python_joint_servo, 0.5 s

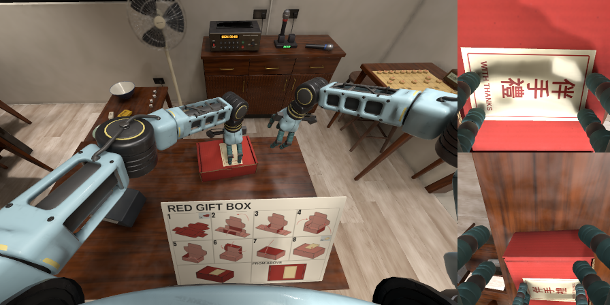R joints 96 39 -114 80 102 -56 -144, 583 -182 150, 17 21 -96, -98 -1 -18, 75, tips 18 -45 131, 19 46 131, -19 45 131, -19 -45 131. L joints 79 -4 -100 43 87 -75 -120, 561 -14 89, 4 1 -100, 98 19 4, 90, tips 19 52 131, 19 -54 131, -19 -54 131, -19 50 131. Torso joints 753. Base. Head 0 53. Camera 128 -2 645, 60 0 -80, 0 -100 0
right.servo_j([1.684, 0.674, -1.986, 1.398, 1.787, -0.979, -2.522])
right.gripper.move(0.075)
right.move_thumb(0.018, -0.045, 0.131)
right.move_index(0.019, 0.046, 0.131)
right.move_middle(-0.019, 0.045, 0.131)
right.move_ring(-0.019, -0.045, 0.131)
left.servo_j([1.382, -0.077, -1.745, 0.752, 1.522, -1.306, -2.098])
left.gripper.move(0.090)
left.move_thumb(0.019, 0.052, 0.131)
left.move_index(0.019, -0.054, 0.131)
left.move_middle(-0.019, -0.054, 0.131)
left.move_ring(-0.019, 0.050, 0.131)
torso.move(0.753)
base.move(0.000, 0.000, 0.000)
head.move(-0.001, 0.921)

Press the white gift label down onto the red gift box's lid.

right.servo_j([1.688, 0.680, -1.988, 1.409, 1.784, -0.979, -2.516])
right.move_thumb(0.019, -0.045, 0.131)
left.servo_j([1.557, 0.422, -1.780, 1.578, 1.386, -1.305, -1.496])
left.move_index(0.019, -0.053, 0.131)
left.move_middle(-0.019, -0.053, 0.132)
left.move_ring(-0.019, 0.053, 0.131)
head.move(-0.002, 0.921)
